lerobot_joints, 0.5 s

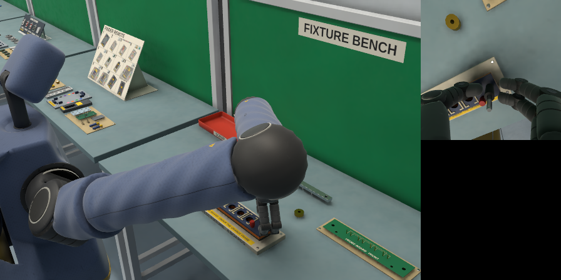R joints 138 51 -132 130 -71 20 -86, 580 -318 58, 0 0 -100, -39 -92 0, 28, tips 0 -26 158, 15 25 160, -15 25 160. Torso joints 465. Base. Camera -37 -1177 927, 41 77 -49, 87 -50 -5
{"j1.pos": 138.4, "j2.pos": 51.2, "j3.pos": -132.1, "j4.pos": 130.0, "j5.pos": -70.9, "j6.pos": 20.2, "j7.pos": -85.6, "grip.pos": 19, "thumb_x.pos": 0.0, "thumb_y.pos": -26.4, "thumb_z.pos": 158.3, "index_x.pos": 15.2, "index_y.pos": 24.5, "index_z.pos": 159.9, "middle_x.pos": -15.2, "middle_y.pos": 24.5, "middle_z.pos": 159.8, "t1.pos": 465.0, "forward.pos": 0.0, "left.pos": 0.0, "turn_left.pos": 0.0}

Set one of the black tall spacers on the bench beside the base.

{"j1.pos": 138.4, "j2.pos": 51.2, "j3.pos": -132.1, "j4.pos": 130.0, "j5.pos": -70.9, "j6.pos": 20.1, "j7.pos": -85.6, "grip.pos": 12, "thumb_x.pos": 0.0, "thumb_y.pos": -20.4, "thumb_z.pos": 158.3, "index_x.pos": 15.2, "index_y.pos": 19.5, "index_z.pos": 159.9, "middle_x.pos": -15.2, "middle_y.pos": 19.5, "middle_z.pos": 159.8, "t1.pos": 465.1, "forward.pos": 0.0, "left.pos": 0.0, "turn_left.pos": 0.0}
